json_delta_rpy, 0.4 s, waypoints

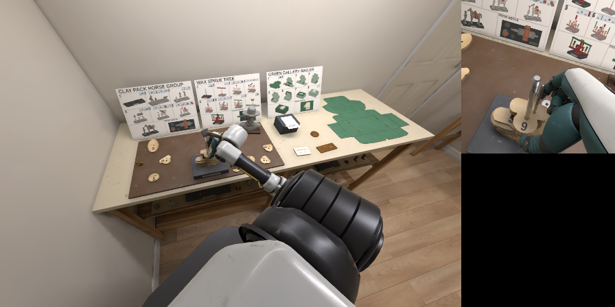R 455 -328 144, 25 36 -90, 82 -57 0, 40, tips 15 9 124, 15 85 126, 6 44 74, -10 40 65, -22 39 60. Base. Head -45 50. Camera 45 -58 694, 45 -45 -77, -71 -71 0

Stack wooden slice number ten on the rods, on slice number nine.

{"arm": {"position": {"x": 20.2, "y": -63.1, "z": 40.2}, "rotation": {"roll": -7.7, "pitch": 4.9, "yaw": -2.3}, "thumb": {"thumb_x": 0.1, "thumb_y": -0.6, "thumb_z": 0.0}, "index": {"index_x": 0.0, "index_y": -0.5, "index_z": 0.0}, "middle": {"middle_x": 0.0, "middle_y": 0.0, "middle_z": 0.1}, "ring": {"ring_x": 0.0, "ring_y": -0.2, "ring_z": 0.0}, "little": {"little_x": 0.4, "little_y": 0.1, "little_z": -0.5}}, "base": {"forward": -0.1, "left": 0.0, "turn_left": 0.0}, "head": {"pan": 0.1, "tilt": 0.0}}
